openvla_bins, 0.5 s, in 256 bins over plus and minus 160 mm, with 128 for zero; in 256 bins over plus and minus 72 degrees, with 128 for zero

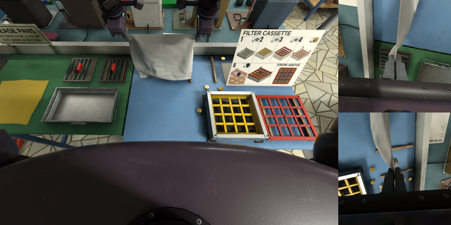R 123 -320 534, 0 8 100, 1 -100 8, 2. L -180 -322 535, 0 8 100, -1 100 -8, 2. Base. Camera 668, 0 -42 -91

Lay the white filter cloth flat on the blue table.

127 206 141 125 128 128 0 128 205 142 125 128 128 0 128 128 128
